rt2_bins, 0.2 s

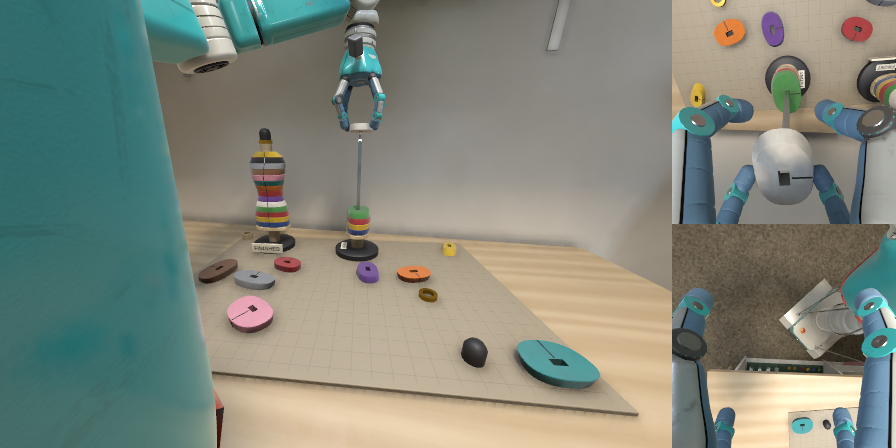R 312 -222 439, -28 -20 -94, -9 98 -19, 126, tips 0 -73 123, 72 0 123, 0 72 123, -72 0 123. L 461 471 312, 3 -1 -100, -100 0 -3, 67, tips 0 39 123, 39 0 123, 0 -41 123, -41 0 123. Base. Head 56 18. Camera 129 77 260, 54 78 -31, 82 -57 0

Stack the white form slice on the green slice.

0 128 128 128 128 128 128 0 128 128 128 128 128 128 128 128 128 128 128 128 127 127 120 128 128 128 149 128 128 128 128 128 128 128 128 128 128 128 128 128 128 128 128 128
